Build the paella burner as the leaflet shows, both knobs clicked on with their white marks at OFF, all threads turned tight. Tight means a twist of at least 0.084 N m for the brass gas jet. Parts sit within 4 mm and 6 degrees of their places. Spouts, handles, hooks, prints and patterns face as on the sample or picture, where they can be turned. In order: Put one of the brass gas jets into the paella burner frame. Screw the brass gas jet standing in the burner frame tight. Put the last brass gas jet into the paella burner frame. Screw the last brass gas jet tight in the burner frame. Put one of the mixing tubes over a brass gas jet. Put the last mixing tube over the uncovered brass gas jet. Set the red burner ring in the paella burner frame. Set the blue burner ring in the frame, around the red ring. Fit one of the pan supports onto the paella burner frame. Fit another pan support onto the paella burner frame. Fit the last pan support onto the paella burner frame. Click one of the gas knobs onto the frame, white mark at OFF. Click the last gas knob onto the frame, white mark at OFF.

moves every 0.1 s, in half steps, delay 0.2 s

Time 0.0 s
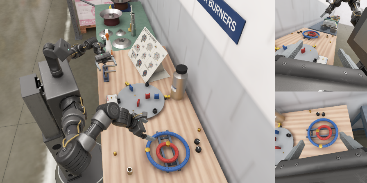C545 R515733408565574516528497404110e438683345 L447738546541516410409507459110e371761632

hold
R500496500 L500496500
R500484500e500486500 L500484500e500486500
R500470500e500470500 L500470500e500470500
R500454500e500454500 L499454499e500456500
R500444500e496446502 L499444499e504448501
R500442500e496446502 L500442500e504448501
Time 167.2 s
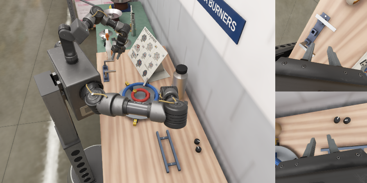C545 R565767452548587512525500403036e539677390 L450772618463593495576534555040e425674619

L475504520516460507500
L474506519516462507500
L474506519516462507500
L474506519517462508500
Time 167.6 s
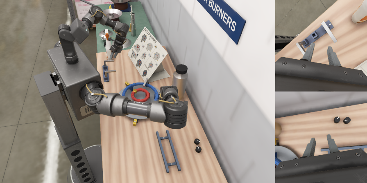C545 R565767452548587512525500403036e539677390 L445773622460592494557530577040e424674619

L474506519519462507500
L475508518519462507500
L475508518519462507500e496498502
L475510518519462507500e500498500
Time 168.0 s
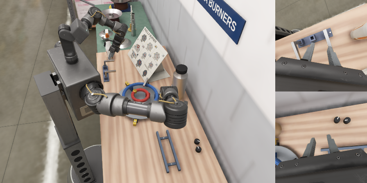C545 R565767452548587512525500403036e539677390 L440774626458590494534522592040e421677621

L476510516519462507500e496500502
L476512513519462507500
L478514512516464507500
L479516510516468507500
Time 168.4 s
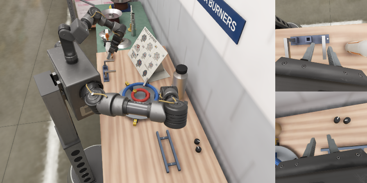C545 R565767452548587512525500403036e539677390 L436776629455589494507511599040e420677622

L485514507513476504500
L492510503509484503500
L497504500504490501500
hold
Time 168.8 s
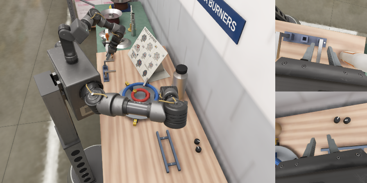C545 R565767452548587512525500403036e539677390 L432779631453588493487501599040e419680622

hold
hold
L494510500
L491522497
L486536498
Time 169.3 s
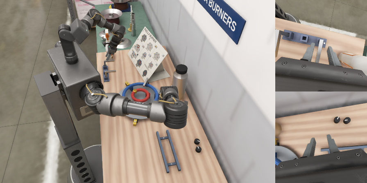C545 R565767452548587512525500403036e539677390 L432779631453588493484500599040e418681623

L484544496
L486540498
L490528499
L494514500
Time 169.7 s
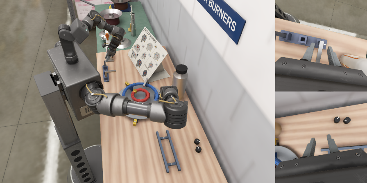C545 R565767452548587512525500403036e539677390 L429785630453588493484500599040e418685623

hold
hold
hold
L500500500500500500460
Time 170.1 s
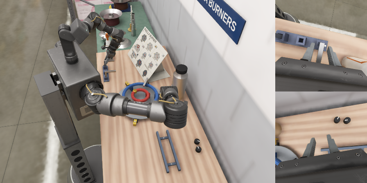C545 R565767452548587512525500403036e539677390 L428789630453588493484500599040e417687623

hold
hold
hold
hold
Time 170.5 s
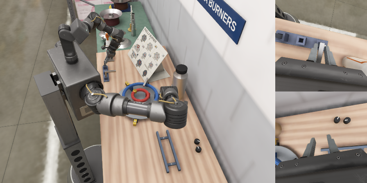C545 R565767452548587512525500403036e539677390 L428789630453588493484500599015e417687623

hold
L500492500
L501482499
L503466497
L506450497499504499500e496460499
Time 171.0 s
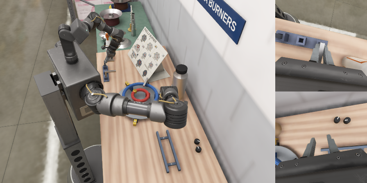C545 R565767452548587512525500403036e539677390 L428789630453588493484500599013e417687623

L510438493499514499500e497454497
L518436484500524500500e503452494
L522444474501532499500e508456491
L529454467500540500500e525450482
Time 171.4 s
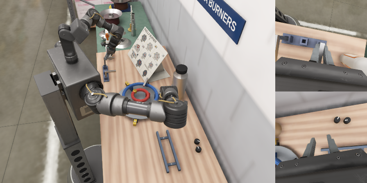C545 R565767452548587512525500403036e539677390 L429779629453588495490501600013e416681623

L530460462500542500500e538448475
L536464459500544500500e539454474
L536466457500542500500e539464474
L537470455500542500500e535468475
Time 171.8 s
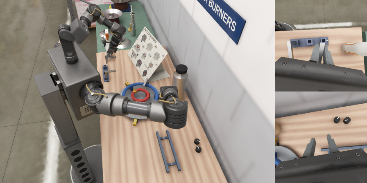C545 R565767452548587512525500403036e539677390 L435770623454588508517500599013e420671620

L537472455500544500500e538470472
L537474455499544499500e539466468
L538474454497542500500e546458458
L540474452500542500500e548458455
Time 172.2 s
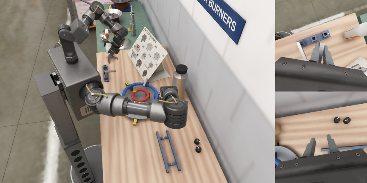C545 R565767452548587512525500403036e539677390 L442765614458588521545499589013e427665615

L540474452500544500500e544466456
L540476452500544500500e539472459
L538478451497542500500e536476459
L541478451499542499500
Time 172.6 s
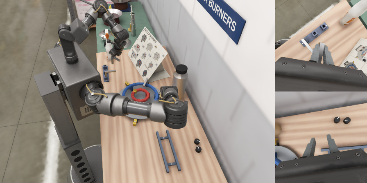C545 R565767452548587512525500403036e539677390 L450760605466588532569500572013e436657607

L541478451499542499500
L541480451500544500500
L540482449500544500500
L541482448500542500500
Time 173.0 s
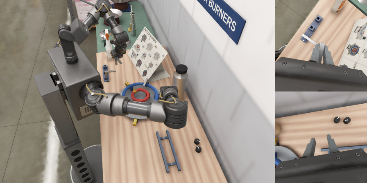C545 R565767452548587512525500403036e539677390 L458756595477589540587500549013e443652599

L544482448500542500500
L543482449499542501500e526478456
L543484447497544500500e523478456
L543484447499544499500
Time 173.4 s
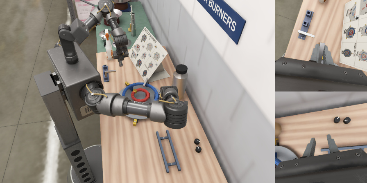C545 R565767452548587512525500403036e539677390 L466752585490589545597500522013e449649591

L543484447499544499500
L543486447500542500500
L543486447500542500500
L541488445500542500500
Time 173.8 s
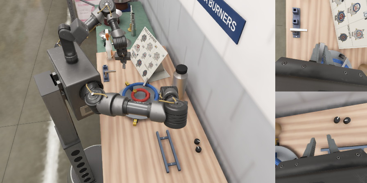C545 R565767452548587512525500403036e539677390 L475749575503589545600500492013e453645583

L542488444499544499500
L542488444499544499500
L542488444500544500500e509490470
L542490444500544500500e508492472
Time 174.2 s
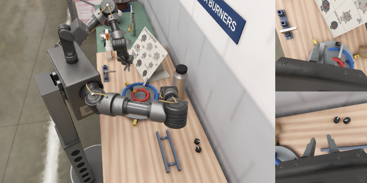C545 R565767452548587512525500403036e539677390 L483747564516589542593500464013e457644576

L541492442499542501500e509496476
L541492442499542501500e508498483
L541494442499544499500e508502486
L541496442499544499500e508504486
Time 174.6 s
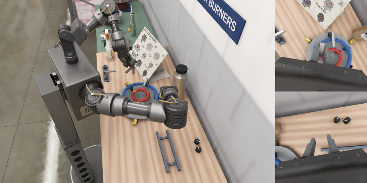C545 R565767452548587512525500403036e539677390 L492745553527589536579501438013e458643571

L541496442499542499500
L541496440500544500500
L540498441500544500500e513522501
L540500441499544501500e513526504
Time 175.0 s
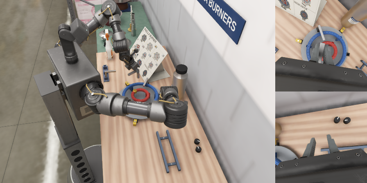C545 R565767452548587512525500403036e539677390 L500745542537589526557500418013e460643568

L540502444499542501500e511524503
L541504442499544499500e511518494
L531504453499534499500e508514497
L515500473500518500500
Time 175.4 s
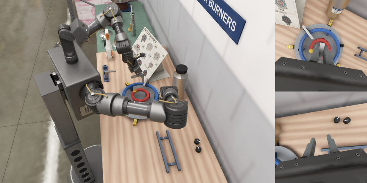C545 R565767452548587512525500403036e539677390 L508745530542590514531500405013e463647567

L503500491500506500500
hold
hold
hold
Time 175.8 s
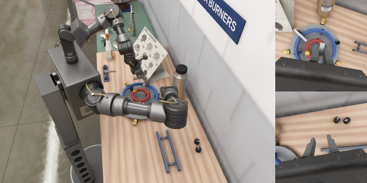C545 R565767452548587512525500403036e539677390 L511746525544590509519500402013e464649566

hold
L514502477500516500500
L527508454500532500500
L537512441500542500500
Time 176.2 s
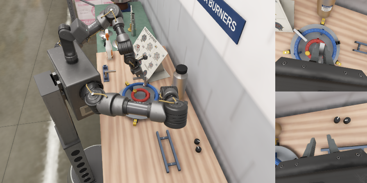C545 R565767452548587512525500403036e539677390 L511746525544590508518500402013e464649567

L538516442500544500500
L535520445499544501500
L533524445499544501500
L531530447500544500500e518534487
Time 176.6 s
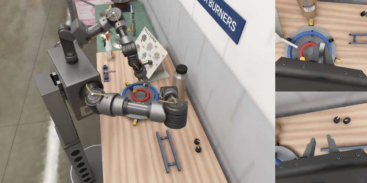C545 R565767452548587512525500403036e539677390 L518749514544590496491500400013e467654565

L530534448499544499500e518534484
L527538454499542499500
L522546460500542500500
L519552466500544500500
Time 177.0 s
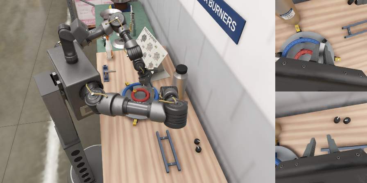C545 R565767452548587512525500403036e539677390 L524755504540590483462500408013e470661563

L513556471500544500500
L508556477500542500500
L504556484500540500500
L501544490500532500500
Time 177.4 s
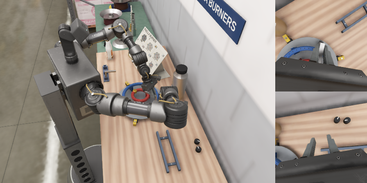C545 R565767452548587512525500403036e539677390 L528766497533590473437500423013e474670560

L500530494499522499500
L499514499
hold
L499498501
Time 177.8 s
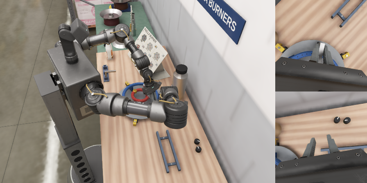C545 R565767452548587512525500403036e539677390 L529774495527590466423500437013e475678559

hold
hold
L500500500501500501500
L500504500
L500508500501500501500
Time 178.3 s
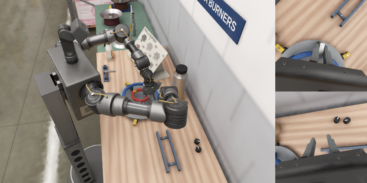C545 R565767452548587512525500403036e539677390 L529774495527590466423500437013e475678560

L500512503
L500516503501500501500
L499518501
L500514500e501520501
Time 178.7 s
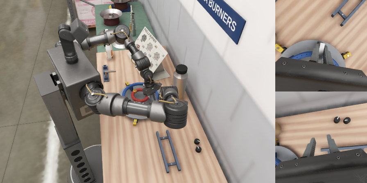C545 R565767452548587512525500403036e539677390 L529776496527591467422500437013e476679559

L500508500e499520510
L499504501e500518506
hold
hold
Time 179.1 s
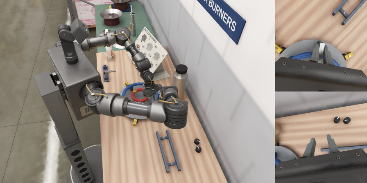C545 R565767452548587512525500403036e539677390 L529779495526591467422500437013e476683559

hold
hold
hold
hold
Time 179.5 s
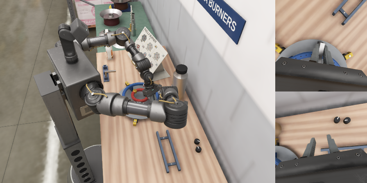C545 R565767452548587512525500403036e539677390 L529779496526591467422500437013e476684559

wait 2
L499502501
L499508501
L499518501
L497524500
L497522500
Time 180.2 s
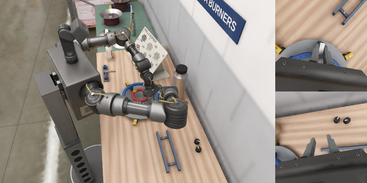C545 R565767452548587512525500403036e539677390 L529780496526591467422500437013e476684559

L499516501
hold
hold
hold
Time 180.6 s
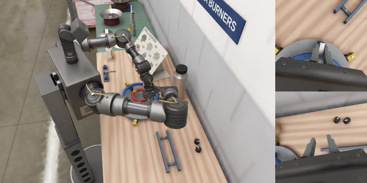C545 R565767452548587512525500403036e539677390 L529784496526591467422500437013e476688559

L500500500500500500514
hold
hold
hold
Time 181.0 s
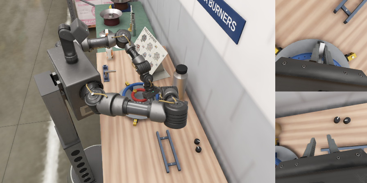C545 R565767452548587512525500403036e539677390 L529785496527590467422500437019e476688559

L499498501
L497488503
L493476510503498500500
L491458530504494498500
L486448556508488497500
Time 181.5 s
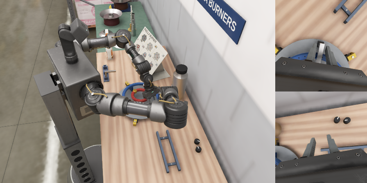C545 R565767452548587512525500403036e539677390 L528784496526591467422500437027e476688559

L487448587513478495500
L484456609515472495500
L486464622517470494500e469446553
L486470628517468491500e467452552
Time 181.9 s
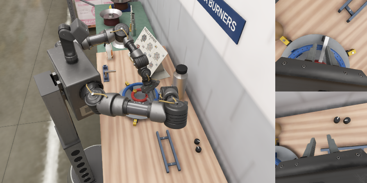C545 R565767452548587512525500403036e539677390 L526775506531592474428505431027e473679566

L488476626517468488500
L487480621515470490500
L490486598511476491500
L490492571510484493500
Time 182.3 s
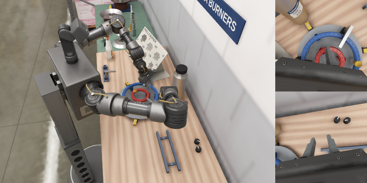C545 R565767452548587512525500403036e539677390 L524769530540591492445517418027e467669577

L495498537
L499498513503496500500
L500500500500498500500
hold
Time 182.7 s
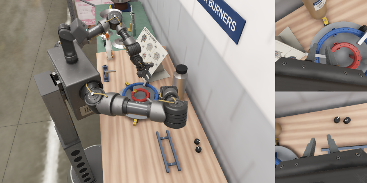C545 R565767452548587512525500403036e539677390 L522767545545589503456525414027e463667584

hold
hold
B496500503
B486500511
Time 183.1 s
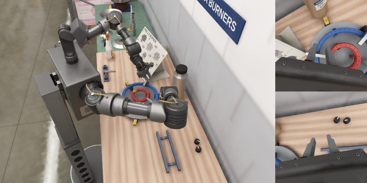C545 R565767452548587512525500403036e539677390 L522767545545589503457525413027e463667584

B471499523
R491494497 L491494497 B457499533
R484490499 B448498539
R486490498 B443498543
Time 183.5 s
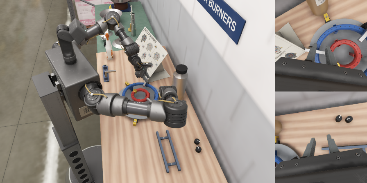C545 R562768455547587514528500404036e536677391 L516768547544590504460524412027e453667582

L493496499 B443498543
B448498538
B460499531
B473499520
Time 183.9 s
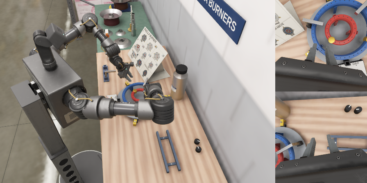C545 R540766461546587520540500408036e525677396 L483766546544589510471525407027e419667575

L509504503 B488500509
R506504503 B498500511
B501500523
L502502504 B501500536
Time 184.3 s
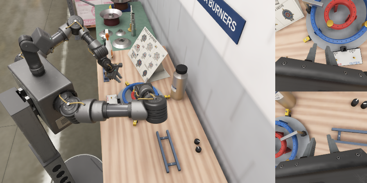C545 R530766463545586523546500411036e519677397 L467766544544589513478525406027e401667569

R496498504 B500500536
B500500521
hold
R503500491 L504500493
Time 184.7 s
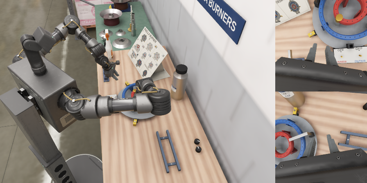C545 R530767478542587527553500415036e523677410 L460767553542589517486525404027e391667571

hold
hold
hold
hold
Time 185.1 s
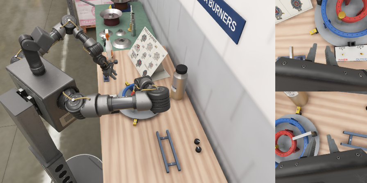C545 R529767479542587527554500416036e523677412 L458767553542589517487525404027e389667572

R496498502
L501498499
hold
hold
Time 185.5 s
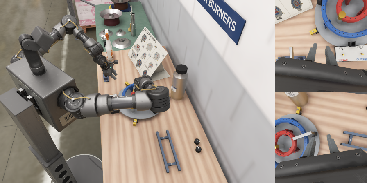C545 R528766479542587527554500416036e523677412 L458767554542589517487525404027e390667572

L490502513499498499513
L478504529496494499500
L463510550491490497500
L452514568487486496500
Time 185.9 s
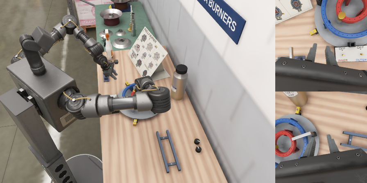C545 R529767479542587527554500416036e523677412 L458767554542589517487525404027e389667572

L443520583484484496500
L439522591483482495500
L437524595483482495500e390548558
L439526593483480495500e394548548
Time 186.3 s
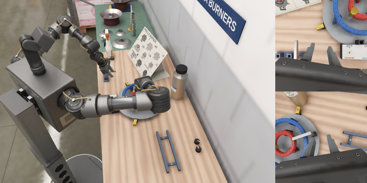C545 R529767479542587527554500416036e523677412 L450769566542589514496517402040e376671581

L444532588484482496500e413540533
L454532578487484496500
L469528556489488497500
L481524537493492499500
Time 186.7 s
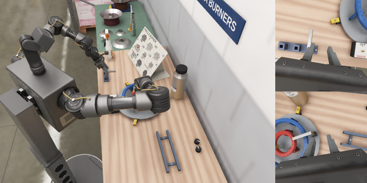C545 R528767479542587527554500416036e523677412 L438775585544589509509506401040e357679591

L493514519496496499500
L497506506
hold
hold
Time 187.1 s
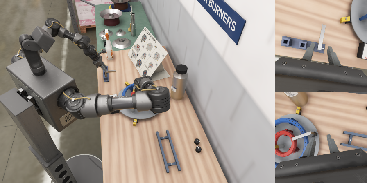C545 R529767479542587527554500416036e523677412 L433780593544589507515500401040e350684593

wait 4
L503510500500498500500
L507520501
L511536503501498501500
L514542502
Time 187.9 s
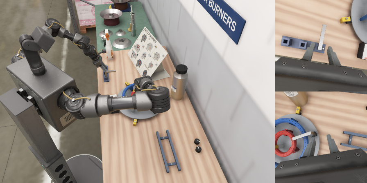C545 R529767479542587527554500416036e523677412 L434780594545589507515500401040e350684593

L513540501500498500500
L509526503
L504512501
L500504500
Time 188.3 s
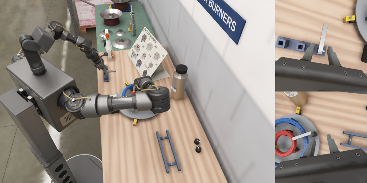C545 R529767479542587527554500416036e523677412 L436787594544590508517500401040e354690592

hold
hold
hold
L500500500500500500460
